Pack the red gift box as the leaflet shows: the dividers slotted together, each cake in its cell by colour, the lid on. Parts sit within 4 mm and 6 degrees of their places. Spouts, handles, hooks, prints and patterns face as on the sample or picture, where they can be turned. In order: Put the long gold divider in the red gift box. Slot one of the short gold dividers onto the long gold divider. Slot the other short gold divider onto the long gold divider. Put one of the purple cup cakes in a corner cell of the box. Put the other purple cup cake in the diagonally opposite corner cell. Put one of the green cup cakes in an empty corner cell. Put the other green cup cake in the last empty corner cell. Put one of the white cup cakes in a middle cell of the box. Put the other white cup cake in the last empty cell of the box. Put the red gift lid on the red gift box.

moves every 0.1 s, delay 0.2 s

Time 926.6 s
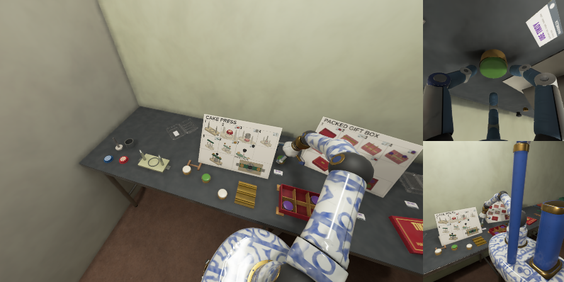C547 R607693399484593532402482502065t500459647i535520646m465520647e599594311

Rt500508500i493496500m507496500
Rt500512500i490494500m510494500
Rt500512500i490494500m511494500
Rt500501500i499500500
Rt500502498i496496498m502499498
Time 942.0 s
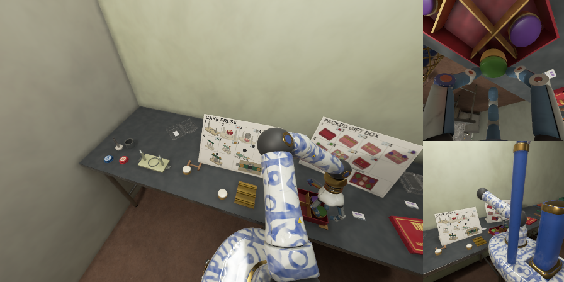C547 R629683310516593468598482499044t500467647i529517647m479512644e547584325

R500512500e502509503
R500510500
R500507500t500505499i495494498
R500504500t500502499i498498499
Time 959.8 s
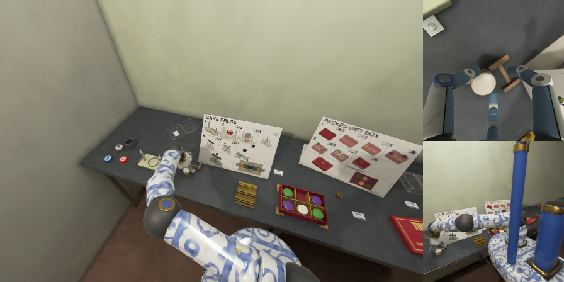C547 R469692381511593534597482518052t500467647i529517647m470518647e472606284

hold
Rt500508498i495497499m508491497
hold
hold
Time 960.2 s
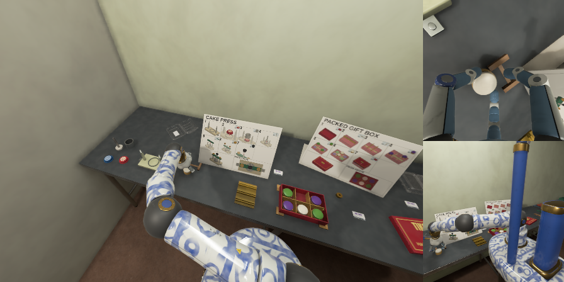C547 R469692381511593534597482518047t500468647i524514645m472518647e472606284

hold
R500491500
R500481500
R502468500
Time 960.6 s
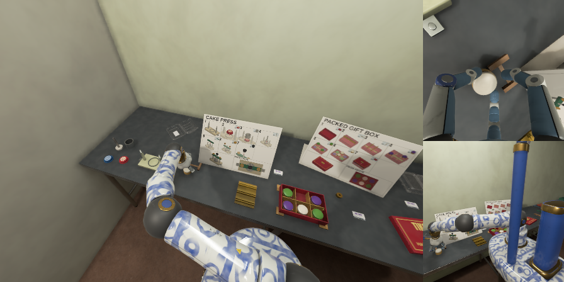C547 R469692381511593534597482518043t500468647i520512645m472518647e472606284

R505458499e501478493
R513454498
R522456498500499500500
R529465498500492500500
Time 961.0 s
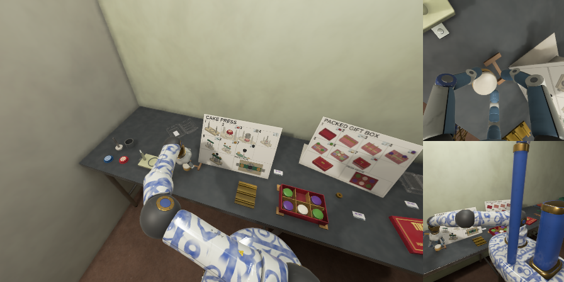C547 R470680381511593534597482518043t500468647i520512645m472518647e472598282

R532475497500486500500t500508498m506491498
R536484496500484499500e514468499
R537490496500484499500e515472502
R530495497500488499500
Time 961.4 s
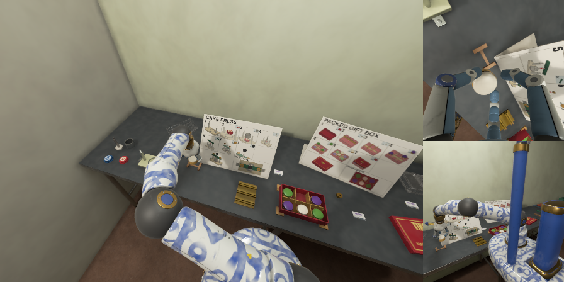C547 R481665380506593535594483528043t500468647i520512645m472518647e476583280

R522498498500492500500
R511499499500496500500
hold
hold
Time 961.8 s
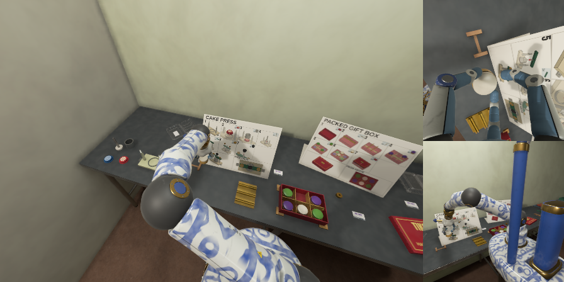C547 R493662378501593536588482544043t500469647i520512645m472519647e482573281

hold
B500497500
B500489500
B501477501
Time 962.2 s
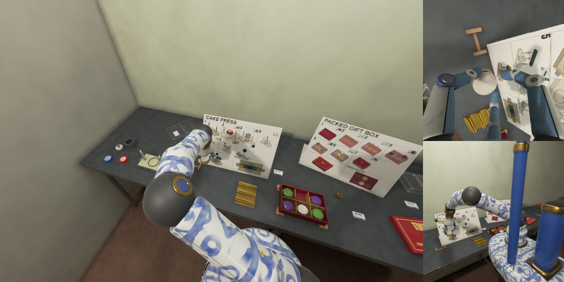C547 R495662378500593536587482546043t500469647i520512645m472519647e483573281

R502499499 B501465501
B501454501
B501446501
B501442502
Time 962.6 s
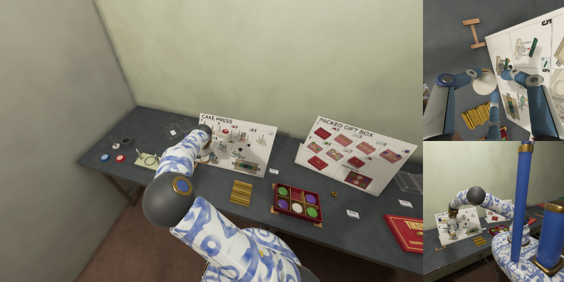C547 R495662378500593536587482546043t500469647i520512645m472519647e483573281

B501440502
B502441501
B502444501
B501450501
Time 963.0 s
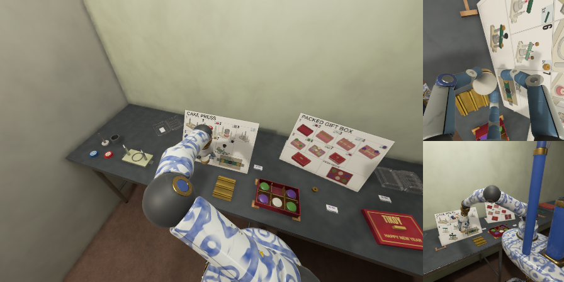C547 R495662378500593536587482546043t500469647i520512645m472519647e483573281

B501458501
B501468501
B500481501
B500492500
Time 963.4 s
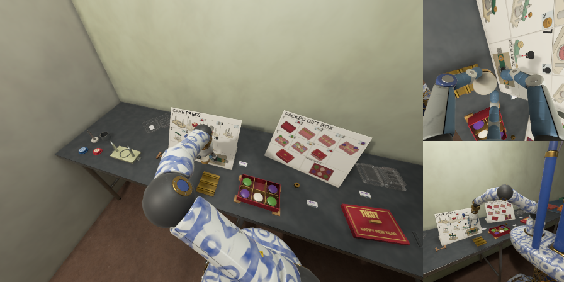C547 R494662378500593536587482546043t500469647i520512645m472519647e483573282

hold
hold
hold
hold
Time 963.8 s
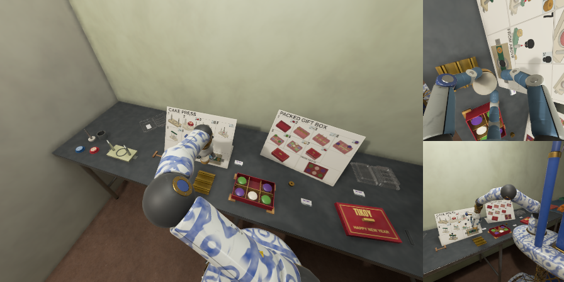C547 R495662378500593536587482546043t500469647i520512645m472519647e483573281

R507501497500499500500
R516503494500497500500
R527504490500494500500
R536506487500492500500
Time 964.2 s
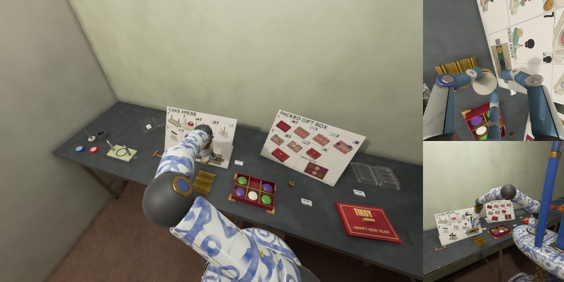C547 R496663378500593536587482547043t500469647i520512645m472519647e484572281

R544508484500491500500e524478509
R547509482500491500500e527480511
R548509482500491499500e530481514
R548509482499490499500e531484516
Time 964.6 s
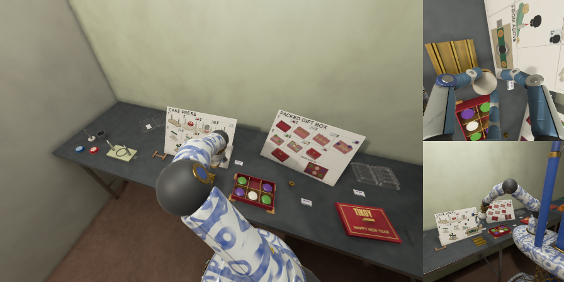C547 R507665373496593536582482554043t500469647i520512645m472519648e492564284

R548509482499489500500e530488517
R548510482500489500500e529493518
R547510483500489499500e527497520
R547511483500488499500e526501522
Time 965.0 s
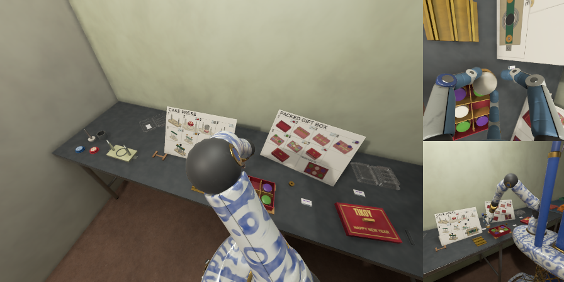C547 R530670364490593535572483567043t500469647i520511645m472518648e505556291

R544513483500489499500e524506523
R539513485499492499500
R527512489499496499500
R516511494
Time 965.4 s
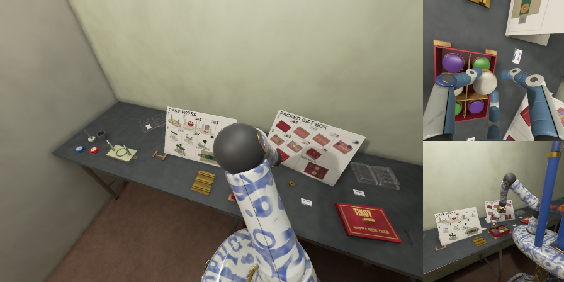C547 R549675357485593533560482578043t500469647i520511645m472518648e516557300

R508507497
hold
hold
hold
